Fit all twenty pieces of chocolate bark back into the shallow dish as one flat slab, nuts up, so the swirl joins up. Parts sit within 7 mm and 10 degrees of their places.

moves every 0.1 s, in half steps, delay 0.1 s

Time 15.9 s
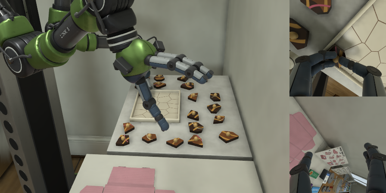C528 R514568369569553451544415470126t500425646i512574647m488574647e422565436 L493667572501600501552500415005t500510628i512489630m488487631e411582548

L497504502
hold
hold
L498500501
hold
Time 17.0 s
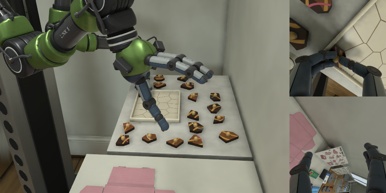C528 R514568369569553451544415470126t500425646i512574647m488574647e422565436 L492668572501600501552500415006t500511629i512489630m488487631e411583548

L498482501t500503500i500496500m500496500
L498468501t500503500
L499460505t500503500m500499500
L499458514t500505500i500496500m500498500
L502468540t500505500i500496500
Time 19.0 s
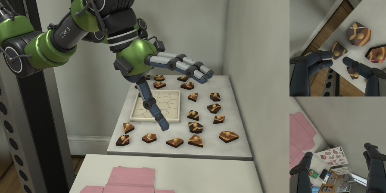C528 R514568370569553451544415470126t500425646i512574647m488574647e422565436 L495662623498600503552504415021t500520629i512482631m488482631e439587567

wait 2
L497518499500498500500
L497536499t500496500i500504500m500505499
L497544499i500505500m500506499
L497536499t500495501i500505500
L497522499t500495500i500505500m500505500
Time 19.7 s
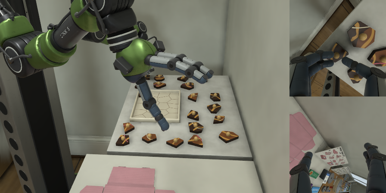C528 R514568370569553451544415470126t500425646i512574647m488574647e422565436 L495667623498600503553504415013t500516629i512485631m488486630e440587568

L498512501t500495500i500505500m500505500
L498504501t500495500i500505500m500505500
Lt500499500i500501500m500500499
Lt500498498i500502498m500501498
Lt500496497i500503497m500503498
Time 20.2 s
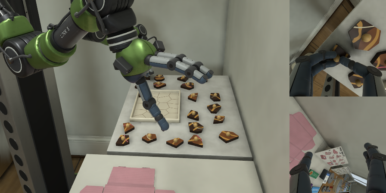C528 R514568369569553451544415470126t500425646i512574647m488574647e422565436 L495669623498600503553504415006t500512630i512489631m488490631e441587568

Li500504497m500504498
Lt500496498
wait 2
L498484501
L497470499
L498458497
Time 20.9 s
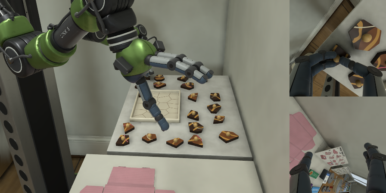C528 R514568370569553451544415470126t500425646i512574647m488574647e422565436 L495669623498600503553504415005t500512629i512489630m488490630e441587568

L499456487
L503454466500504500500
L509456439500508500500
L513468407500512500500
L517482382500514500500
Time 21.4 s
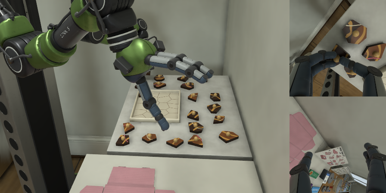C528 R514568370569553450544415470126t500425646i512574647m488574647e422565436 L497660617498600504551504414005t500512629i512489630m488490630e436587562

L520494366498514501500
L522498361499514498500
L522498361499514498500
L521500364499516498500
L518502379497514499500
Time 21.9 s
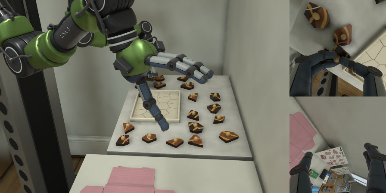C528 R514568369569553450544415470126t500425646i512574647m488574647e422565436 L501658589498600504542505409005t500512629i512489630m488490630e424586554

L516508399497512499500
L511512431
L507516459
L501512481
hold
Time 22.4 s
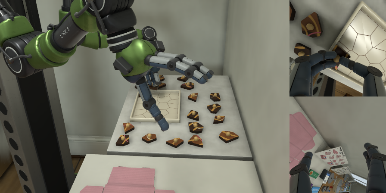C528 R514568370569553451544415470126t500425646i512574647m488574647e422565436 L505660572498600504536504407005t500512629i512489630m488490630e420585556

L497502499
L498500501
hold
hold
L500510500502500499500
L500522500503500501500
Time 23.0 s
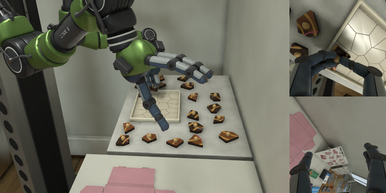C528 R514568370569553451544415470126t500425646i512574647m488574647e422565436 L505661572499600504536504407005t500512629i512489630m488490630e420585556

L500528500
L501528502503500501500
L499522503
L498518504
L495512503
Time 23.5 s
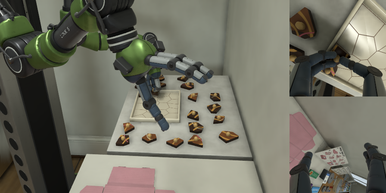C528 R514568370569553451544415470126t500425646i512574647m488574647e422565436 L505666572498600505536506407005t500512629i512489630m488490630e422586557

L495508503
hold
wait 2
L498498501t500498499
L498496501t500499500i500501500m500501500
Lt500501500i500499500m500499500
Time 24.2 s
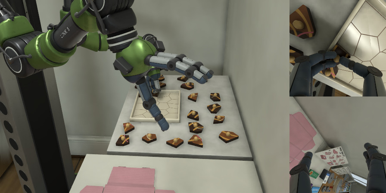C528 R514568370569553451544415470126t500425646i512574647m488574647e422565436 L504668572498600505536506407006t500512629i512489631m488490630e422586557

L498494501t500502500i500498500m500498500
L498482501t500502500i500497500m500497500
L498468501i500498500
L503456501t500501500
L512454497t500504500i500497500m500496500
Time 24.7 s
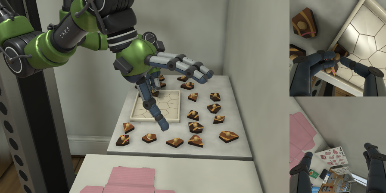C528 R514568370569553451544415470126t500425646i512574647m488574647e422565436 L505664572498600505536506407011t500514629i512486631m488486631e421586556

L547464489t500505500i500496500m500495500
L583478480
L621490470497500499500
L641496465
L654498463497498499500
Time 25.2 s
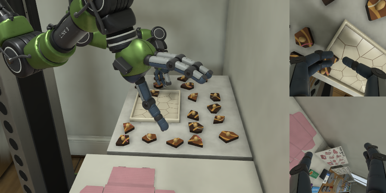C528 R513568370569553451544415470126t500425646i512574647m488574647e422565436 L522659568498600505536505407020t500519629i512482631m488482631e434587562

L654498463497498499500
L635500466
L610504471
L573510479
L541514488498500497500
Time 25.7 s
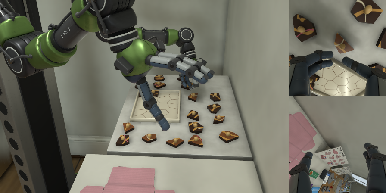C528 R514568370569553451544415470126t500425646i512574647m488574647e422565436 L549660562498600504537505407020t500519629i512482631m488482631e460584565

L518512495
hold
hold
hold
hold
L497518499
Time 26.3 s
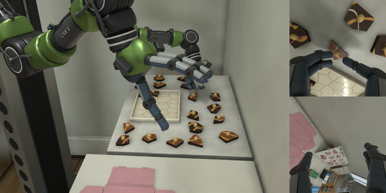C528 R514568370569553451544415470126t500425646i512574647m488574647e421565436 L551662561499600503537503407020t500519629i512482631m488482631e462583565

L498534501500498500500t500496501i500505500m500504500
L498542501m500505500
L498536501t500495500i500505500m500505500
L498522501t500495500i500505500m500505500
L497512499t500495500i500505500m500505500
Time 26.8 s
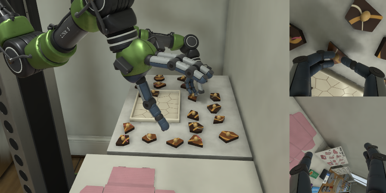C528 R514568370569553451544415470126t500425646i512574647m488574647e422565436 L551669561499600503538503407011t500514630i512487631m488486631e465583566

Lt500495500i500505500m500505500
Lt500499499i500501499m500501499
Lt500498498i500502498m500503498
Lt500496497i500504497m500504497
Lt500495497
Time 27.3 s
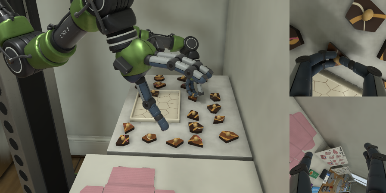C528 R514568370569553451544415470126t500425646i512574647m488574647e422565436 L552669561499600503538503407006t500512629i512489631m488488631e465582566

hold
Lm500504498
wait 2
L498484501
L497468499
L496456498500502500500t500497499
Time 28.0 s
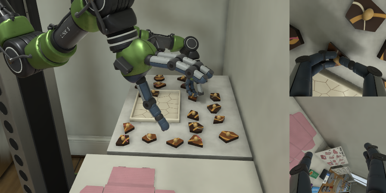C528 R514568370569553451544415470126t500425646i512574647m488574647e422565436 L551668561499600503538503407005t500511628i512490630m488488631e464583566

L490454494500508500500t500498499i500503499
L474454478500522500500
L455456461500538500500
L432466438500560500500
L411482422500576500500t500497499i500503498
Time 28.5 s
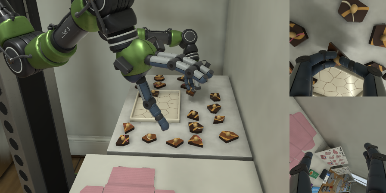C528 R514568370569553450544415470126t500425646i512574647m488574647e422565436 L547660557500600503524504403005t500511629i512490631m488489631e460584565

L400492410500586500500t500496498
L396498407500590500500i500504498m500505497
L396498407498590501500
L396500407499592503500
L395500406499592503500
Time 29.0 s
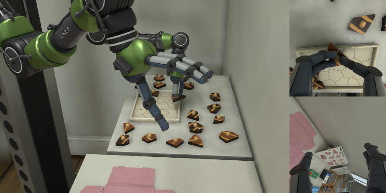C528 R514568370569553451544415470126t500425646i512574647m488574647e422565436 L527658538502600504464504407005t500511629i512490631m488489631e448586561

L399500408499590503500
L408504419498580501500
L424508433498566501500
L449514455498544501500
L471514473498526501500t500496499i500503498
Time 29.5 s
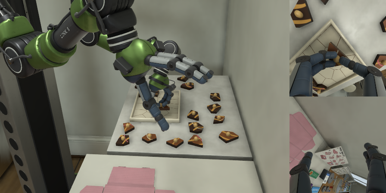C528 R514568369569553451544415470126t500425646i512574647m488574647e422565436 L508659520504600502417504444005t500511629i512490631m488489631e441587560

L487512489t500497499m500504497
hold
Lt500498499
hold
hold
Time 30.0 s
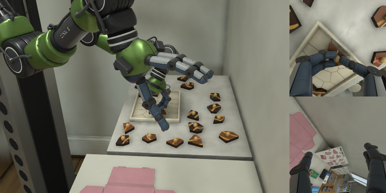C528 R514568370569553451544415470126t500425646i512574647m488574647e422565436 L506661519503600501415504448005t500512629i512490630m488489630e441587560

L498510501501500502500
L498520501502498503500
L498526501
L498526501
L497522499
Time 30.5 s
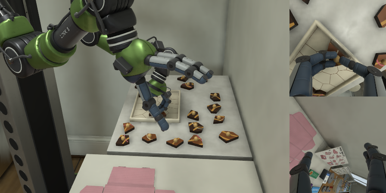C528 R514568369569553451544415470126t500425646i512574647m488574647e422565436 L506665519502600502415503447005t500512629i512490630m488489630e443587559

L498518497
L498512497
L498508497
hold
hold
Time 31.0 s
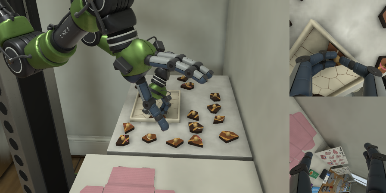C528 R514568370569553451544415470126t500425646i512574647m488574647e422565436 L506668518502600502415503447005t500512629i512490630m488489630e444587559

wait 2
Lt500499500i500501500m500502499
L498496501t500501500i500501500m500501500
Lt500502500i500498500m500498500
L498494501t500503500i500497500m500497500
L498482501
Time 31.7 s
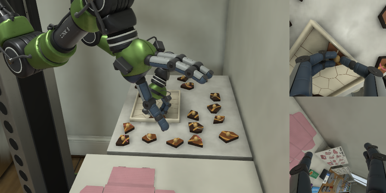C528 R514568370569553451544415470126t500425646i512574647m488574647e422565436 L506667518502600502415503447009t500514629i512488631m488487631e444587559

L498468501i500497500m500499500
L495456499
L484454496500496500500t500504500i500495500m500496500
L454466480500486500500
L419480463500474500500
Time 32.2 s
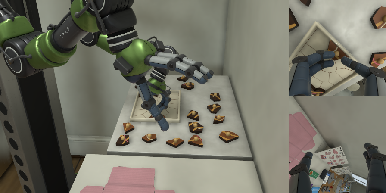C528 R514568369569553451544415470126t500425646i512574647m488574647e422565436 L505661517502600502416503446016t500517629i512484631m488484631e442587560

L386492446499464498500t500502500m500498500
L370496438499460498500
L375500443499462498500
L393506451497466499500
L428514467497476499500
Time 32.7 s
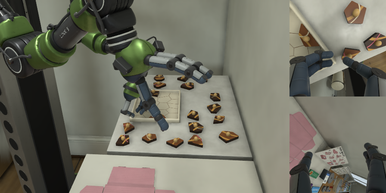C528 R513568369569553451544415470126t500425646i512574647m488574647e422565436 L483659506502600504431504427021t500520630i512482631m488481631e428586568

L457518481497486499500
L481514490
hold
L497502499498498501500
hold
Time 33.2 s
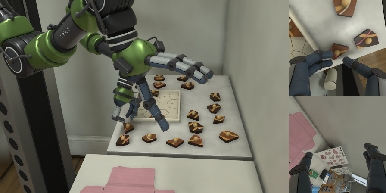C528 R514568369569553451544415470126t500425646i512574647m488574647e422565436 L476662502503600503438504422021t500520630i512482631m488481631e425586573

hold
L499500503500500500500
hold
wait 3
L498520501
L500538500t500496500i500505500m500504500
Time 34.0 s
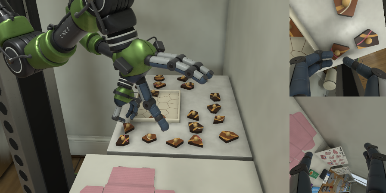C528 R514568369569553451544415470126t500425646i512574647m488574647e422565436 L476662502502600503438503421021t500520630i512482631m488481631e425586573

L498544501t500495500m500505500
L500536500t500495500i500505500m500505500
L498522501t500495500i500505500m500505500
L498512501t500495500i500505500m500505500
L498506501t500495500i500505500m500505500
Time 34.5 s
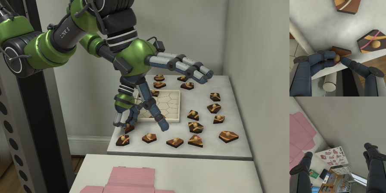C528 R514568369569553451544415470126t500425646i512574647m488574647e422565436 L476669502502600503438503421008t500513629i512488631m488487631e426586572

Lt500500499i500501499m500501499
Lt500499499i500502498m500502498
Lt500497498i500504497m500504497
Lt500496498
hold
